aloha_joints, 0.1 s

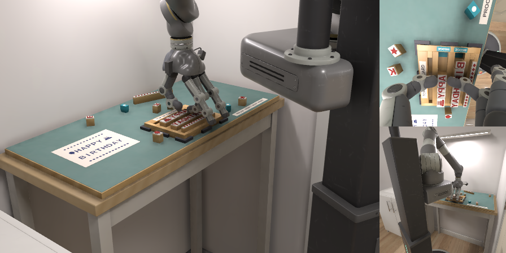R joints -61 54 -45 122 56 45 109, 458 157 911, -4 -2 -100, -89 -45 4, 19, tips 0 -23 158, 30 113 166, 0 20 160, -30 113 166. Torso joints 901. Base. Camera -675 661 1387, 84 -38 -39, -42 -91 -1
[-1.066, 0.939, -0.785, 2.124, 0.972, 0.781, 1.896, 0.13, 0.000, -0.023, 0.158, 0.030, 0.113, 0.166, 0.000, 0.020, 0.160, -0.030, 0.113, 0.166, 0.901, 0.000, 0.000, 0.000]

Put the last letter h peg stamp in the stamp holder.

[-1.072, 0.924, -0.803, 2.125, 0.944, 0.796, 1.905, 0.17, 0.000, -0.026, 0.158, 0.030, 0.123, 0.158, 0.000, 0.024, 0.160, -0.030, 0.123, 0.158, 0.901, 0.000, 0.000, 0.000]
